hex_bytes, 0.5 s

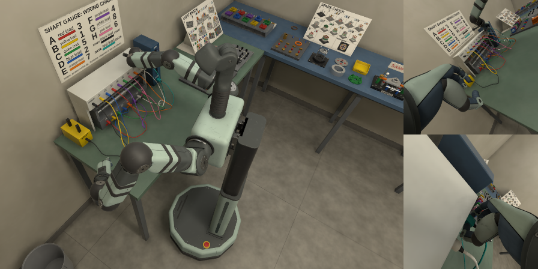R -233 1027 1298, 1 99 11, 52 -10 85, 7, tips 15 25 90, 15 50 92, 5 38 53, -8 37 46. L -292 1005 575, 10 91 40, 40 33 -85, 13, tips 14 -21 90, 14 -58 91, 5 -36 63, -8 -34 56. Base. Camera 2106, 7 79 62, 100 -8 0

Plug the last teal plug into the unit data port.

8078027FF800800800FFF80C8427DA8197CF7D08008008008008008008027FD801800800800D5B8008008008008008008008008008008008008008007FD
